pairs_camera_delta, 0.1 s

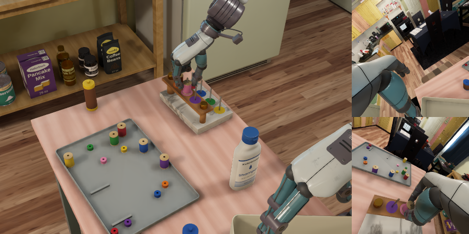R 36 -108 1408, -2 74 67, -95 19 -23, 10, tips 21 37 153, 23 80 155, 9 56 78. L 194 140 670, -1 73 68, 88 -31 35, 119, tips 22 14 152, 30 -130 154, 6 -130 154. Base. Camera 1886, 2 -73 -68

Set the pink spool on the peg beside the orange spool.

R: position x=+0 y=+0 z=+0 grip=+1 thumb thumb_x=+0 thumb_y=+0 thumb_z=+0 index index_x=+0 index_y=+1 index_z=+0 middle middle_x=+0 middle_y=-1 middle_z=+1 | L: position x=+0 y=+0 z=+0 | base forward=+0 left=+0 turn_left=+0.0
